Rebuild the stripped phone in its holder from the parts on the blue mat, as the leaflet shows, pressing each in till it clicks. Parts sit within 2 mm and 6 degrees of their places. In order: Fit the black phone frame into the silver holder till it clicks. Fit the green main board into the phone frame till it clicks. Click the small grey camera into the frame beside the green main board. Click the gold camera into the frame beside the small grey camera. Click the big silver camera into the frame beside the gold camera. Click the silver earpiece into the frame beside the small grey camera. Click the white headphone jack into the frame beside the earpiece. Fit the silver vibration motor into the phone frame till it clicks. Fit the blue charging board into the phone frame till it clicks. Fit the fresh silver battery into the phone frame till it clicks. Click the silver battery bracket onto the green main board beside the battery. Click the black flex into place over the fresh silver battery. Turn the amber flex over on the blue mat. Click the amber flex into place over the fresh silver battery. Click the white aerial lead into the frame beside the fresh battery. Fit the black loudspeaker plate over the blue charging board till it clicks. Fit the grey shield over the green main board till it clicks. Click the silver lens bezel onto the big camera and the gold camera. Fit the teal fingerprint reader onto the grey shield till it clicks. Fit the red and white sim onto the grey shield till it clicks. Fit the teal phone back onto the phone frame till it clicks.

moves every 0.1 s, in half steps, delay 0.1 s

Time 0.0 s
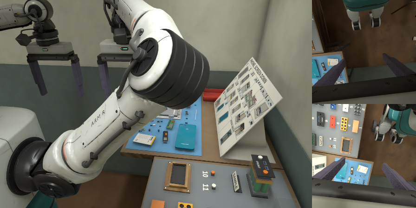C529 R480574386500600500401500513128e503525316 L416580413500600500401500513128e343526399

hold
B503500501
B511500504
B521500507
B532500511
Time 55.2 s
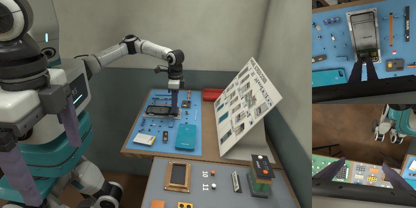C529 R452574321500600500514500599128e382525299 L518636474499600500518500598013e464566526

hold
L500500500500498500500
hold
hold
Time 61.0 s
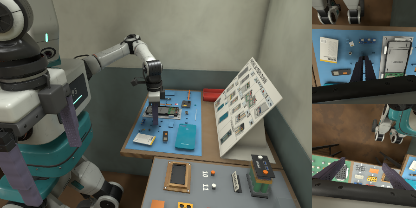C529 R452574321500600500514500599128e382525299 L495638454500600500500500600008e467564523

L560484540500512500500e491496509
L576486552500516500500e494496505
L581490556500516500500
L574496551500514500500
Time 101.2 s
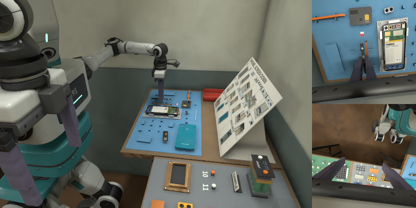C529 R452574322500600500514500599128e382525299 L501636504500600500485500401010e437572544

L495500418e540470479
L497504426497502500500e538472478
L497504446
L497504466
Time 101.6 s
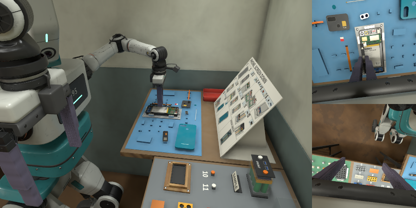C529 R452574321500600500514500599128e382524299 L500635485500600500483500401010e448565538

L500502483
hold
hold
hold
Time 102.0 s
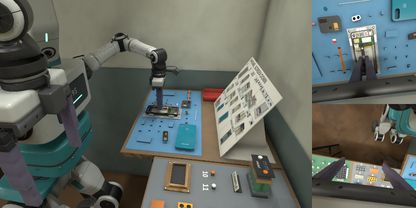C529 R452574321500600500514500599128e382525299 L499636482500600500483500401010e449565537

L500504500
L500508500500500500505
hold
hold
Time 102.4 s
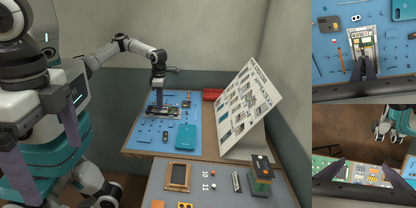C529 R452574321500600500514500599128e382525299 L499637481500600500483500401010e449565537

hold
hold
hold
hold
L500496500
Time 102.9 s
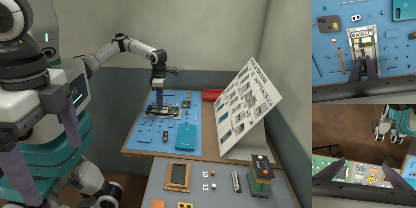C529 R452574321500600500514500599128e382525299 L499637482500600500483500401015e449565537

L500492500500500500485
hold
hold
hold
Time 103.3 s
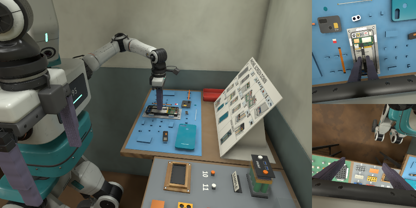C529 R452574321500600500514500599128e382525299 L499636482500600500483500401005e449565537

hold
L500504500
L500510500
L500512500
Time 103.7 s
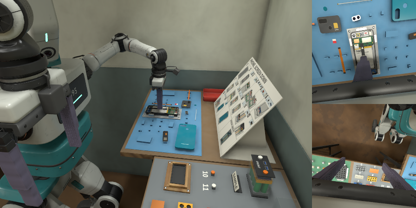C529 R452574321500600500514500599128e382525299 L499637482500600500483500401000e449565537

L500510500
L500510500
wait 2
L500500500
L499490502500498500540
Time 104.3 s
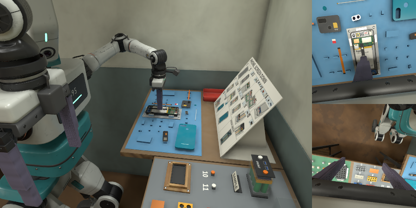C529 R452574321500600500514500599128e382525299 L499637482500600500483500401000e449566537

L501488508500484500540
L503492517500464500540
L503498530500442500540
L504500540500424500540e476504512
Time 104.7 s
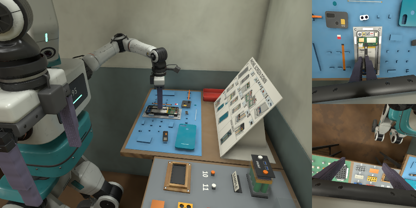C529 R452574321500600500514500599128e382525299 L500635484500600500503500400021e448566538

L504500542500416500540
L505500541500414500540
L504502542500414500540
L502502541500416500527
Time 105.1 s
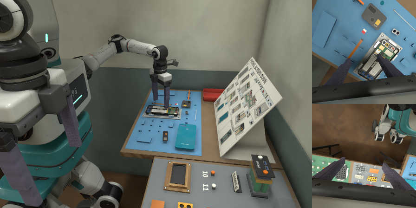C529 R452574321500600500514500599128e382525299 L501635495500600499568500427111e442569542

L502500538502420501500
L504502535502428501500
L505510528500446500500
L502518518500464500500
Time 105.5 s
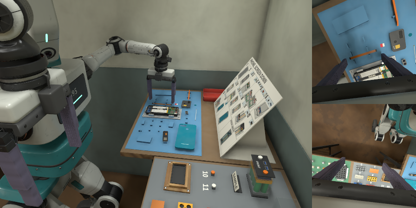C529 R452574321500600500514500599128e382525299 L502636502500600500595500468117e439571543

L500514507500482500500
hold
L500500500
hold
L500502500
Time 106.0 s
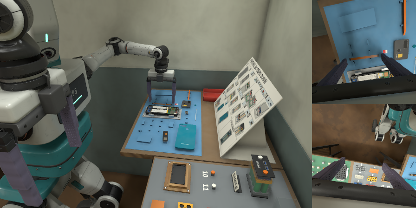C529 R452574321500600500514500599128e382525299 L502638503500600499598500480117e438572544

L500510500
L500518500
L500516500e501494498
L500512500
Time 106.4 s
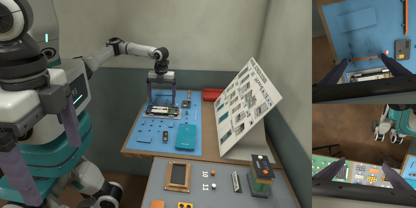C529 R452574321500600500514500599128e382525299 L502641503500600500598500480117e438573544

L501508498
hold
L500504500
L500502500500500500497
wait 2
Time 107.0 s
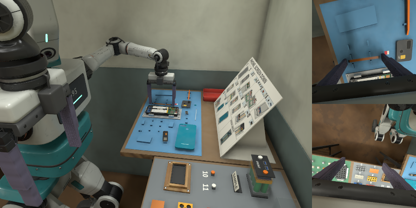C529 R452574321500600500514500599128e382525299 L502642503500600500598500479117e438572543

L500502500500500500496
hold
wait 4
L500502500500500500497
hold
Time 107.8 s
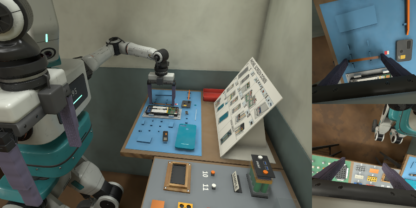C529 R452574321500600500514500599128e382525299 L502642503500600500598500479113e438572543

L500502500500500500497
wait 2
L500500500
L500492500
L499482502
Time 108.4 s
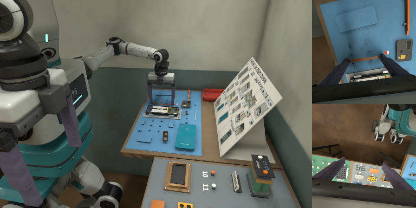C529 R452574321500600500514500599128e382525299 L502642503500600500598500479110e438572543

L495486514
L492494524
L494500523
L495502514
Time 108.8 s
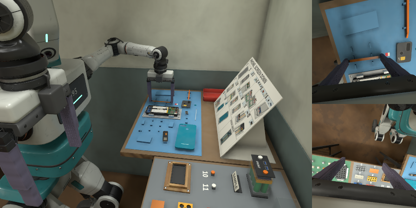C529 R452574322500600500514500599128e382525299 L501640507500600500598500479110e436573544

L498502506
hold
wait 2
L500502500
L500504500500498500510
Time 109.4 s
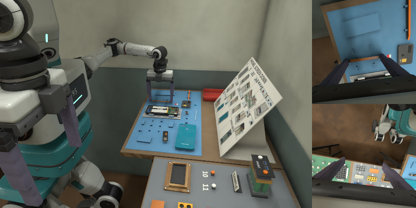C529 R452574321500600500514500599128e382525299 L500640508500600500598500479110e435574545

hold
hold
hold
hold
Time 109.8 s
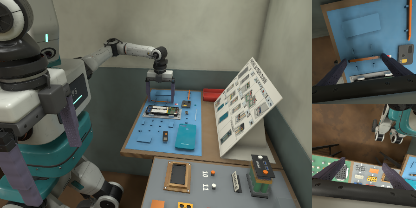C529 R452574321500600500514500599128e382525299 L500641508500600500598500480120e435574545

L500496500
L500494500503500500500
L500492500511500498500
L502492501521500495500
L502494501529500494500
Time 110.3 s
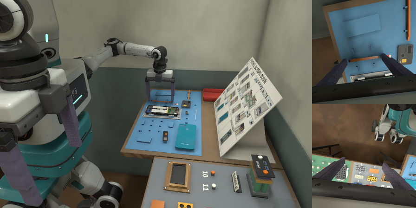C529 R452574322500600500514500599128e382525299 L500640508501600504598500480120e436573545

L500498500534500495500
L500500500536500494500
L499500502539500494500
L499498502539500494500e552468469
